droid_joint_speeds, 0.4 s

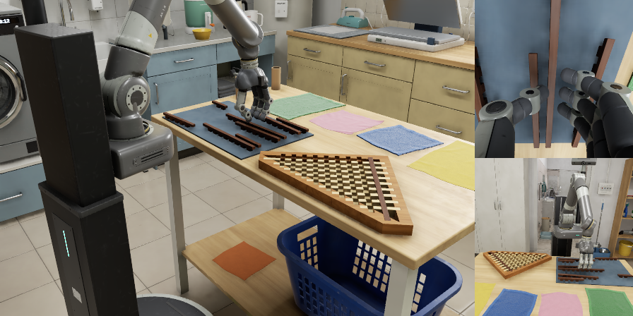R joints -5 26 -3 110 -11 47 -4, 588 17 59, 7 -1 -100, 99 -11 7, 14, tips 0 -20 175, 30 18 178, 0 18 178, -30 18 178. Torso joints 753. Base. Camera -572 -1050 612, 65 64 -42, 70 -72 -2

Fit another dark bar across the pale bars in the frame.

[0.01, 0.06, 0.00, 0.00, 0.02, -0.07, 0.02, 0.90, 0.000, 0.000, 0.000, 0.000, 0.000, 0.000, 0.000, 0.000, 0.000, 0.000, 0.000, 0.000, 0.000, 0.000, 0.000, 0.000]
